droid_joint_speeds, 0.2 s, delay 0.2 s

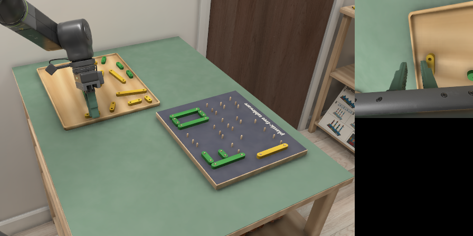R joints -16 54 77 -17 69 -121, 572 17 32, -24 -35 -91, 52 74 -42, 24. Torso joints 470. Base. Camera -85 -585 654, 72 36 -59, 47 -88 3

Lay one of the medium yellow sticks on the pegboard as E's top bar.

[0.12, -0.28, 0.21, 0.35, -0.50, -0.27, 0.78, 0.000, 0.000, 0.000, 0.00]
